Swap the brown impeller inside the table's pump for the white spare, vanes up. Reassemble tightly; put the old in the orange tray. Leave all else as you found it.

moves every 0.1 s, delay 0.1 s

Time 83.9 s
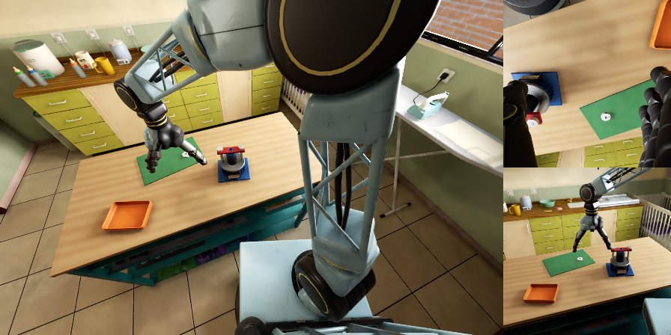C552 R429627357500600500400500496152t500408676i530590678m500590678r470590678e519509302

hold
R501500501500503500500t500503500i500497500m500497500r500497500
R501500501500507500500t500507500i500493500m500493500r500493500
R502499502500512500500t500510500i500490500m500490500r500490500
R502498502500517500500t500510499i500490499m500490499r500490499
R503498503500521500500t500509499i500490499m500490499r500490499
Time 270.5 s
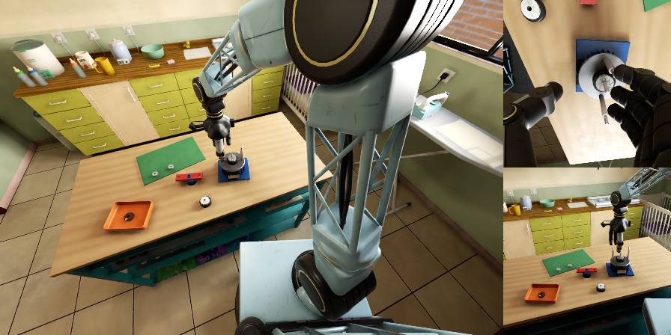C552 R464641383500600500488500599064t500455676i530542678m500542678r470542678e524509307

R473515457
R474520459
R476525460
R478531463
R480535467
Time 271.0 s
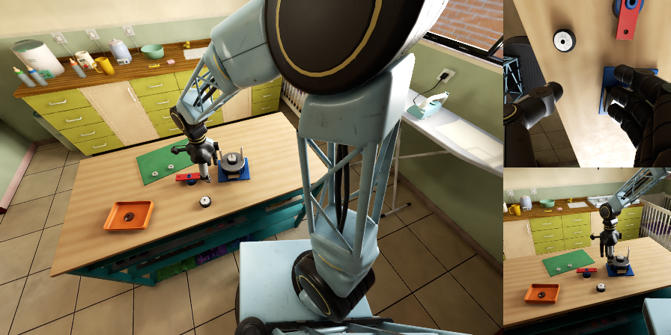C552 R450651361501600500488500599064t500455676i530542678m500542678r470542678e519509302

R483540472
R486541477
R490539484
R494533489
R497523494
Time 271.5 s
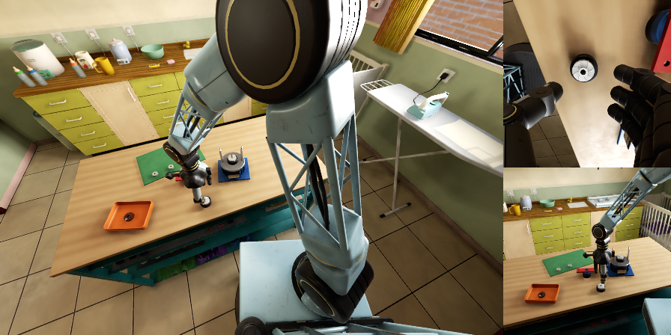C552 R443671349501600500488500599064t500455676i530542678m500542678r470542678e508514307

R499514497
R500507499
hold
hold
hold
R500504501
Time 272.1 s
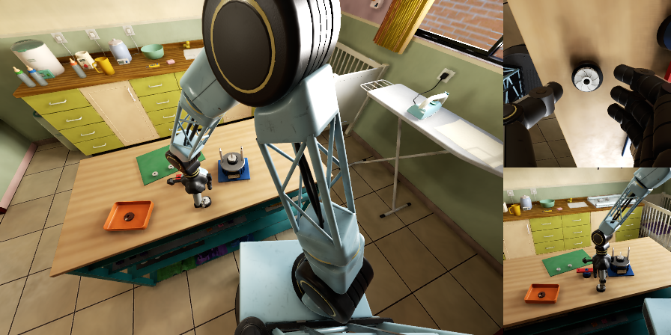C552 R442677348500600500488500599064t500455676i530542678m500542678r470542678e503517310

R500509501
R500516501
R500521500
R501522500
R500519500t500502500i500498500m500498500r500498500
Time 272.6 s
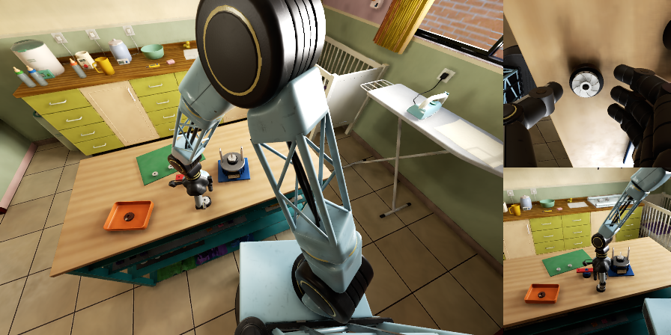C552 R442683348501600500488500599064t500455676i530542678m500542678r470542678e500519313

R500514499t500501500i500499500m500500501r500499500
R500509500t500507499i500497500m500497500r500497500
Rt500502500i500499500m500499500r500499500
R501501500t500502500i500499500m500499500r500499500
Rt500508498i500494499m500495499r500495499
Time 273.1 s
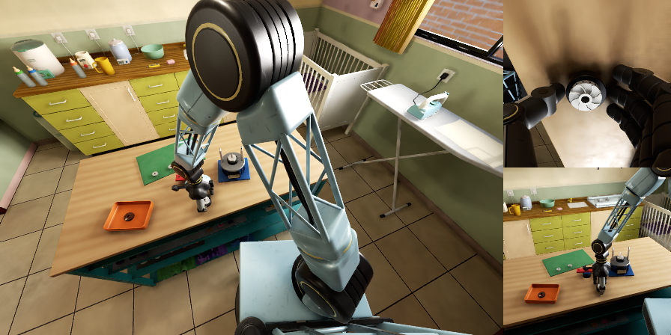C552 R442689348501600500488500599059t500459676i530540678m500541678r470540678e496523316

R500500500t500501500i500498500m500499500r500499500
Rt500503500i500496500m500496500r500496500
Rt500499501i500496500m500500501r500496500
Ri500495500r500495500
Ri500495500m500501500r500495500
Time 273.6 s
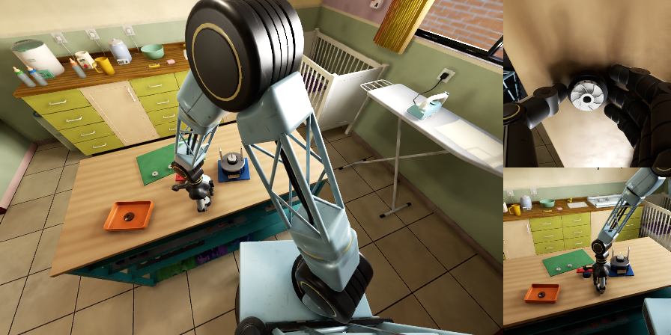C552 R442689348500600500488500599053t500462675i530536678m500538678r470536678e496523316

Ri500495500r500495500
Ri500495500r500496500
Ri500495500r500496500
Ri500495500r500496500
Ri500495500r500496500
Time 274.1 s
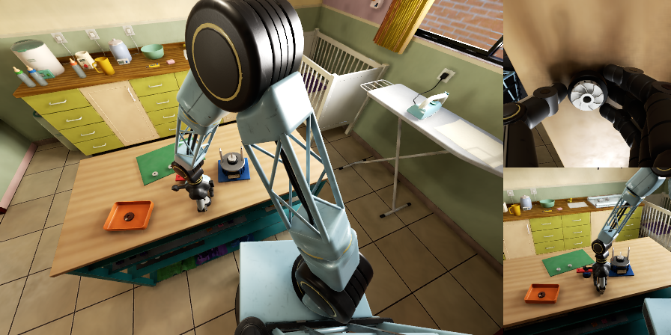C552 R442689348500600500488500599055t500461676i530528678m500539678r470530678e496523316

Ri500495500r500496500
Ri500495500r500496500
Ri500495500r500496500
Ri500495500r500496500
Ri500499500r500496500
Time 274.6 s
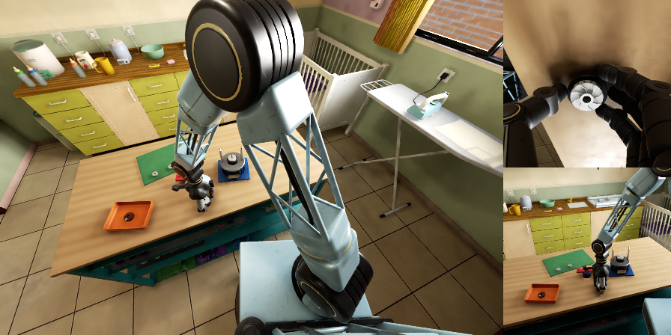C552 R442689348500600500488500599055t500461676i530521678m500539678r470524678e496523316

Ri500501500r500496500
Rr500496500
Rt500502500i500498500m500499500r500499500
Rt500512497i500493498m500494499r500496498
Rt500521495i500489497m500489498r500492497
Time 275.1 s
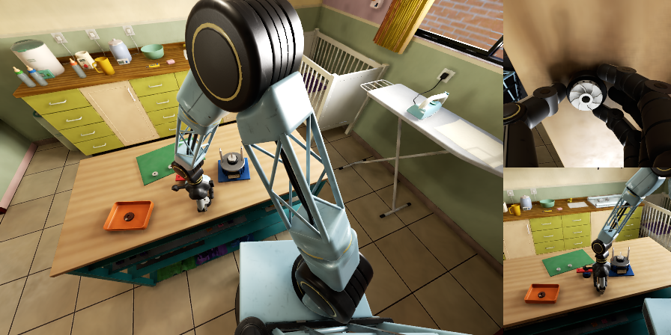C552 R442689348500600500488500599055t500461676i530521678m500539678r470520678e496523316

Rt500525492i500487495m500488497r500488495
Rt500520494i500489496m500490498r500489496
Rt500516496m500491498r500490497
hold
hold
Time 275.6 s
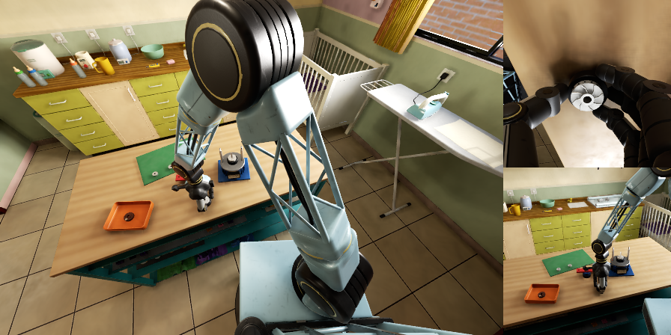C552 R442689348500600500488500599049t500464675i530519678m500536678r470519678e496523316

R500496500i500490497
R500492500
R500484500
R501477500
R501466500
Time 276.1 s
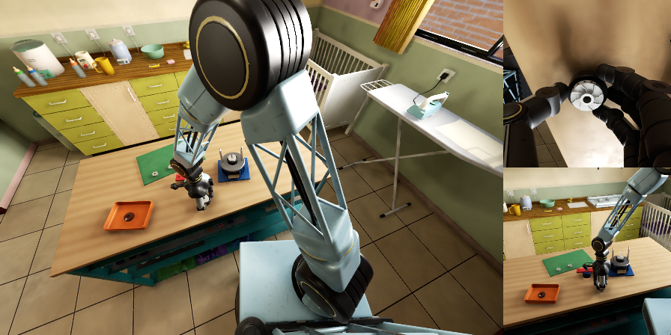C552 R442685348500600500488500599049t500464675i530519678m500536678r470519678e498521314

R502457501
R503451505t500518495i500489496
R506450510t500520494i500488496m500489498r500489496
R509451516t500522494i500487496m500488498r500488496
R513453520t500524493i500486495r500487496
